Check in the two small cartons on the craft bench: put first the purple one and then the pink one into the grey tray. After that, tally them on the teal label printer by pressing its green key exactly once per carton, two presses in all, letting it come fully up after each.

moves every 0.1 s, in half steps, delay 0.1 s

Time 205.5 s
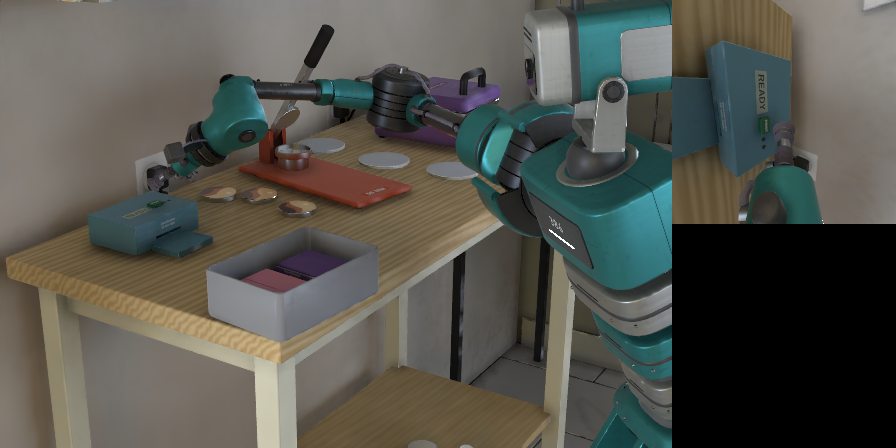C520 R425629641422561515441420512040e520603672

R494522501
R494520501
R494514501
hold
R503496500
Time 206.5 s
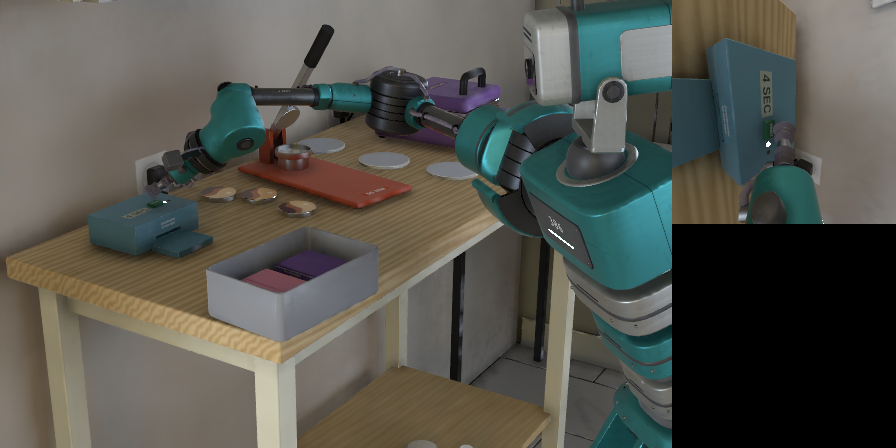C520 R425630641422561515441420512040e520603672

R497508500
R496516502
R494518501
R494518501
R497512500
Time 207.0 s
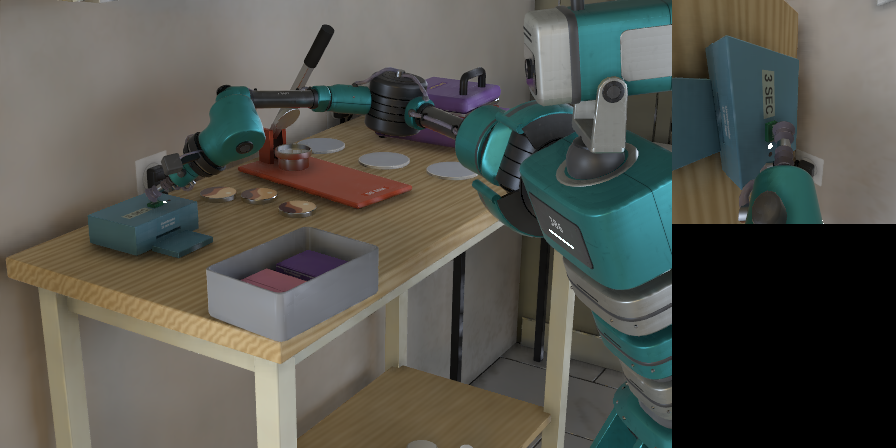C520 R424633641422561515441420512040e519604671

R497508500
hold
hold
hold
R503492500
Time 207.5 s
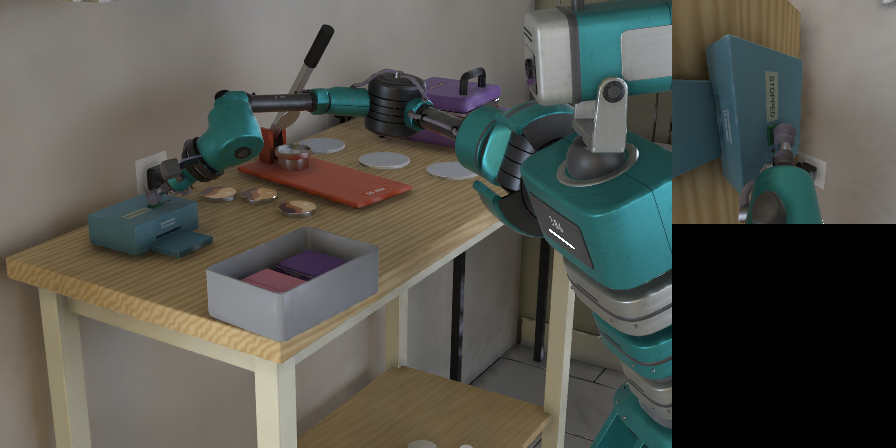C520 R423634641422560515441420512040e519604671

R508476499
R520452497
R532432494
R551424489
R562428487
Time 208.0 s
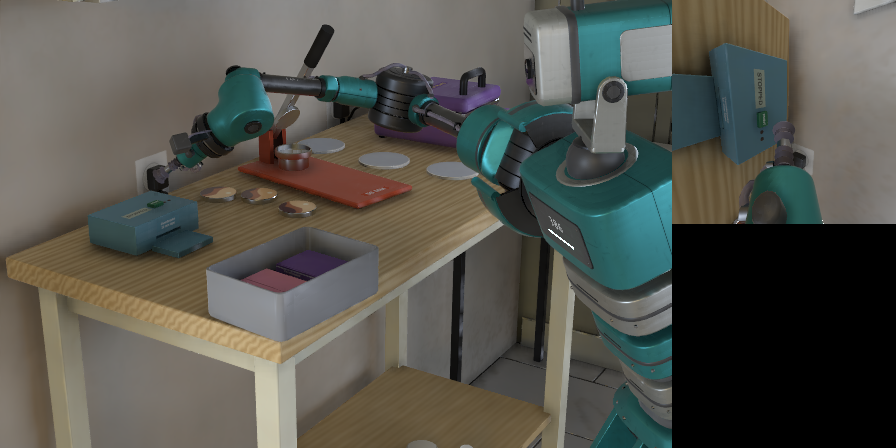C520 R431620640422560515441420512040e523602674

R556444490
R539464492
R518482496
hold
hold
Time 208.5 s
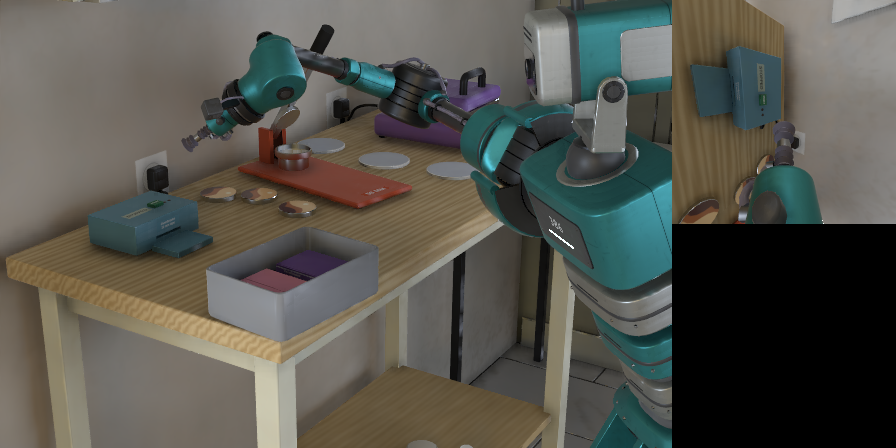C520 R440611638422560515441420512040e527601676

hold
hold
hold
hold
hold
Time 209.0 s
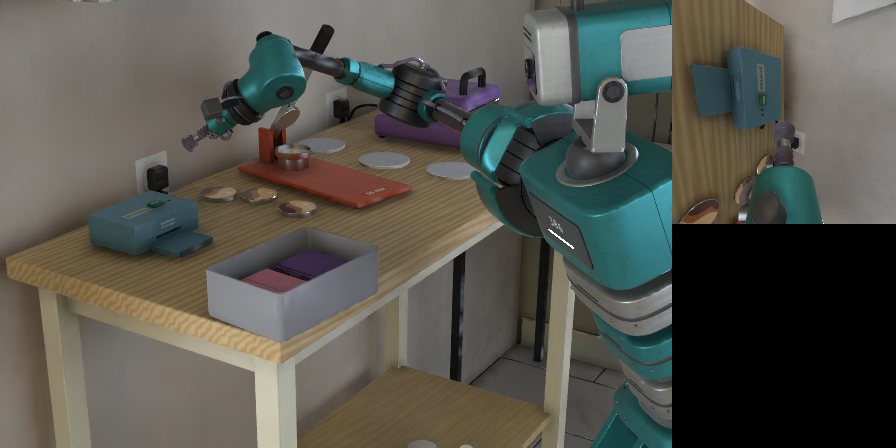C520 R440611638422561515441420512040e527601676

hold
hold
hold
hold
hold
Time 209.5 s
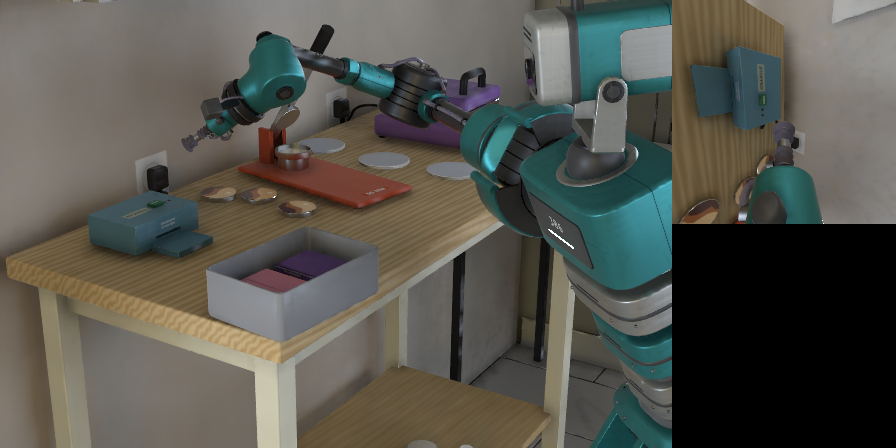C520 R440611638422561515441420512040e527601676

done
